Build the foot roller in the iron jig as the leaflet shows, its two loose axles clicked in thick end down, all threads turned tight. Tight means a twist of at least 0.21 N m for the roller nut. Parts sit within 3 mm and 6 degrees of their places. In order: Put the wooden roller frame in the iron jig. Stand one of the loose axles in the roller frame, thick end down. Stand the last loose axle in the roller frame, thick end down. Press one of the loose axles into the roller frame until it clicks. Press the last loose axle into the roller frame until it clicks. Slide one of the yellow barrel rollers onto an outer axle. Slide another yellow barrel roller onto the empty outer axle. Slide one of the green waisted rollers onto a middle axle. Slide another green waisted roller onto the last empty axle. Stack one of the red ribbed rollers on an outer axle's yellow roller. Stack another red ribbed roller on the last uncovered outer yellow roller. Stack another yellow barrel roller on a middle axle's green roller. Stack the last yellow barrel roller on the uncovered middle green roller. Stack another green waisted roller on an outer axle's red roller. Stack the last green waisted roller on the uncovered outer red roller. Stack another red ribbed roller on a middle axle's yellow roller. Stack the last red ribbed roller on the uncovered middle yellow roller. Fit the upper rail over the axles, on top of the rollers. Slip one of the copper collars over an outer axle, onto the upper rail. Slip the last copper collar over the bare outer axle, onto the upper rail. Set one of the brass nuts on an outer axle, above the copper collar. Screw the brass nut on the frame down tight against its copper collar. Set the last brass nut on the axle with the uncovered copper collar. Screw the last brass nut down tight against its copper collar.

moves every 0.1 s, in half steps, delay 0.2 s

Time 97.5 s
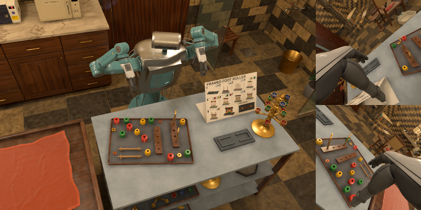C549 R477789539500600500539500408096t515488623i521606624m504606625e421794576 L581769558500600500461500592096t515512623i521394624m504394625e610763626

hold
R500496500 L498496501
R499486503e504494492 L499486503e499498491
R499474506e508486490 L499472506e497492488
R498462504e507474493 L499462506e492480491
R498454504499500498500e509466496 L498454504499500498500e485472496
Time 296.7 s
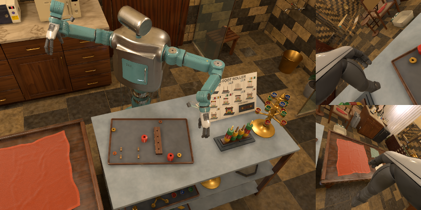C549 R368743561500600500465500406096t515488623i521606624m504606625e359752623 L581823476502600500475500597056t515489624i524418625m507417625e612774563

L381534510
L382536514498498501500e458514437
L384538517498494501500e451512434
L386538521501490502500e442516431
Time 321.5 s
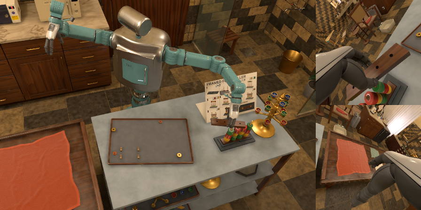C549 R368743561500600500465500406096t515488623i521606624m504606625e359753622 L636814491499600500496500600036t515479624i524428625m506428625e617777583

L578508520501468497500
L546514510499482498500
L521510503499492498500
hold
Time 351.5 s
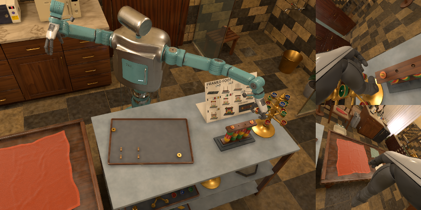C549 R368743561500600500465500406096t515488623i521606624m504606625e359753622 L674808503498599511438490578021t517478606i517428608m506456574e613772568

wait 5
L501500502
hold
hold
hold
Lt500500501i500499501m500500501
Lt501505509i500493510m499499512
Lt501516517i501480517m498486535
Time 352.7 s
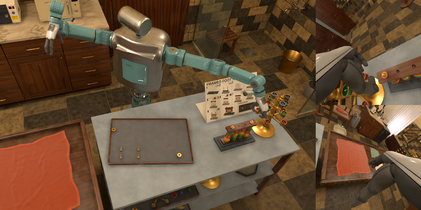C549 R368743561500600500465500406096t515488623i521606624m504606625e359753622 L674808503498599511438490578021t517478606i517428608m506456574e613772568

Lt501528516i503471514m499463547
Lt498529508i506476506m501442539
Lt499519501i506487500m502454519
Lt498508499i505495499m502472503
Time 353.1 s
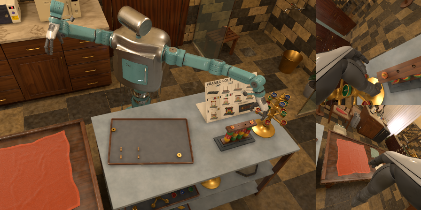C549 R368743561500600500465500406096t515488623i521606624m504606625e359753622 L674808503498599511438490578076t518503624i519399625m505425622e613772568

Lt499503499m501487499
Li501499500
hold
Lt500499501i500502501m500501500
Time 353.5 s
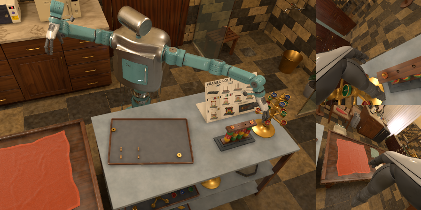C549 R368743561500600500465500406096t515488623i521606624m504606625e359753622 L674808503498599511438490578096t516511623i524394624m507395625e613772568

L487502499500502500500t500489501i500511501m500507500
L468506499t500483501i500512501m500512500
L441512501500504500500t500488501i500512500m500512500
L412518501498506501500t500492501i500511500m500512500e520510576
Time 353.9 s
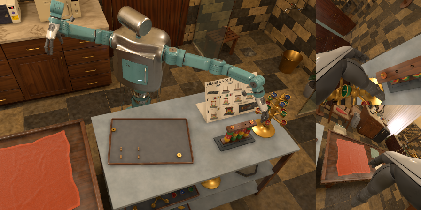C549 R368743560500600500465500406096t515488623i521606624m504606625e359753622 L671808503499599511439490579088t515505624i524404626m507400625e615772572

L391524503498508501500t500498499i500512500m500512500e514512575
L380526504498508501500t500499498i500512500m500512500
L374526502498508501500t500494499i500511500m500512500
L373526501497508502500t500490500i500505500m500505500
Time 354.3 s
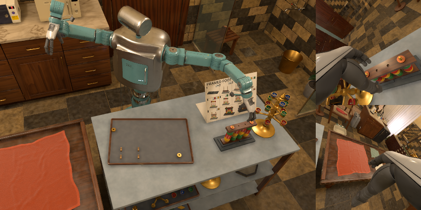C549 R368743561500600500465500406096t515488623i521606624m504606625e359753622 L650813503500599510443491582065t515496625i524417626m507415625e618774588

L373526501497508502500t500490500i500504500m500505500
L373526501498510501500t500495500i500501500m500501500e500504507
L375526500498510501500i500504500m500504500e501508497
L375526500498508501500i500501500m500501500e499504481
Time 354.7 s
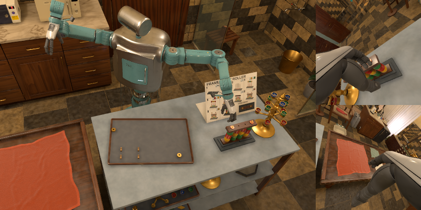C549 R368743561500600500465500406096t515488623i521606624m504606625e359753622 L622819504500600509448493585049t515486625i524424626m507422625e618773593

L374524502499508503500t500496500m500502500e499500474
L374526502499508503500t500498500i500500499e497500459
L375526500498508501500t500493499i500503499m500504499e495500450
L373528501498510501500t500497500i500499500m500501500e490500435
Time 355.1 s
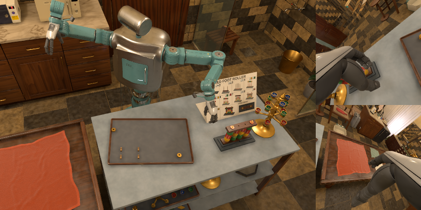C549 R368743561500600500465500406096t515488623i521606624m504606625e359752623 L595824504500600507454494588045t516484625i524425625m507424625e618774588

L374528502498510501500i500499501m500499500e485506423
L376526501498508501500
L376526501498508501500m500499500
L374526502498508501500
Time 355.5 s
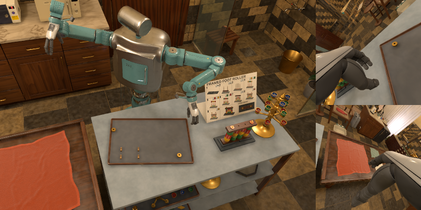C549 R368743561500600500465500406096t515488623i521606624m504606625e359753622 L568830504501600506460495591042t516481625i524425626m507425625e615775571

L373526501498508501500
L373526501498508501500e426514389
L376526501498510501500
L376524501498510501500
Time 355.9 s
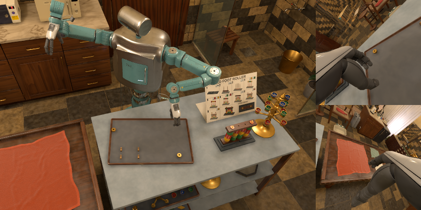C549 R368743561500600500465500406096t515488623i521606624m504606625e359753622 L541836505501600504465496594042t516481625i524425626m507425625e602778548

L374528502498508501500
L373526501498508501500
L372526504498510501500e382524439
L372526504498510501500e381522452
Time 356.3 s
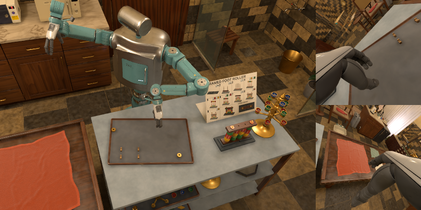C549 R368743560500600500465500406096t515488623i521606624m504606625e359753622 L514842505501600503471497596042t516481625i524425626m507425625e579784529

L374526502498508501500e380522465
L374528502498508501500e379524477
L374526502497510502500e382522490
L374526502497510502500e385522500
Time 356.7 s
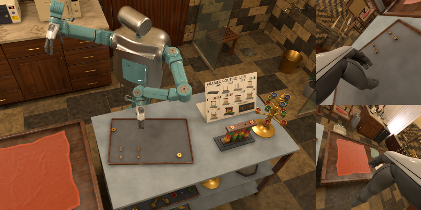C549 R368743560500600500465500406096t515488623i521606624m504606625e359752622 L487847505501600502477498597042t516481625i524425626m507425625e553788521

L376526501498510501500e386520509
L377528503498508501500e387518518
L393530502497508502500e403518524
L432536502e440520521
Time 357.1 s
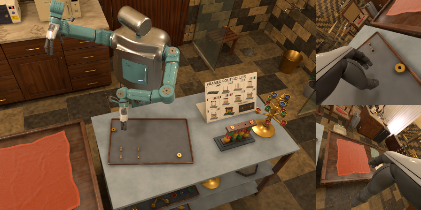C549 R368743560500600500465500406096t515488623i521606624m504606625e359753622 L460853506501600501483499599042t516481625i524425626m507425625e527793523

L471534500
L493520497
hold
L500500500
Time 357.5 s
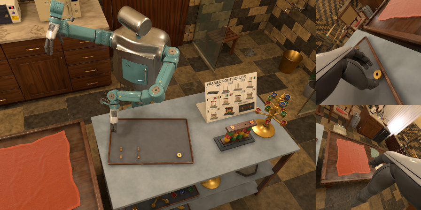C549 R368743560500600500465500406096t515488623i521606624m504606625e359753622 L451859506500600500486500599042t516481625i524425626m507425625e519796526

hold
Lt500495500i500506500m500504500
Lt500494500m500505500
L499506498i500507499
L497516499t499495499i500507499m500505500
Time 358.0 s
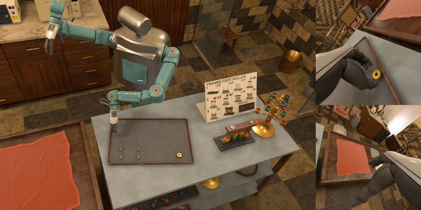C549 R368743561500600500465500406096t515488623i521606624m504606625e359753622 L451860506500600500486500599038t516480625i524427626m507426625e519796526

L496524501t499495500i500506500m500505500
L496526501m500505500
L497522499t500496500i500504500m500505500
L500514500t500501500i500501500m500505500
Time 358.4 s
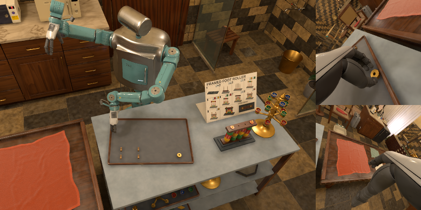C549 R368743561500600500465500406096t515488623i521606624m504606625e359753622 L450864506500600500486500599024t515473625i524435626m507433625e518799527

Lt501498499i500502499m499500500
Lt501490498i499505499m500503499
Lt502479494i498509497m500506497
Lt502475492i498512497m500510496
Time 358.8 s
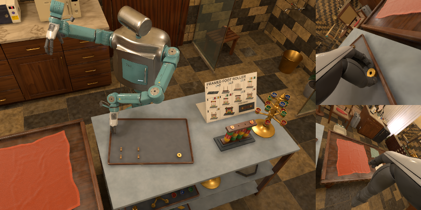C549 R368743561500600500465500406096t515488623i521606624m504606625e359753622 L450865506500600500486500599023t515474625i524436625m506435625e517800528

Li498512496
L500494500t503476492i498513496m499511495
L500482500
L499462498m499512495
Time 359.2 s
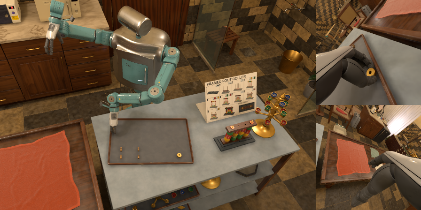C549 R368743561500600500465500406096t515488623i521606624m504606625e359753622 L450865506500600500486500599020t514471624i524437626m506435625e517799528

L499434498t503475491i498513495e506462487
L500414500e504450485
L500406500e506450487
L500416500e505458489
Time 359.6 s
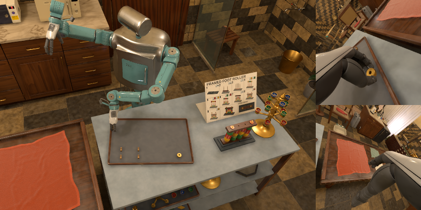C549 R368743561500600500465500406096t515488623i521606624m504606625e359753622 L450855506500600499486501599019t514471624i524437625m506436625e518792525

L500440500e503470493
L500464500e501480497
L500484500
L500496500
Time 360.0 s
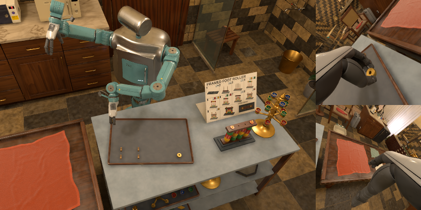C549 R368743561500600500465500406096t515488623i521606624m504606625e359752622 L450840506500600500486500599019t514471624i525438625m506436625e519786524

hold
hold
B498501499
B492507493
B483515482
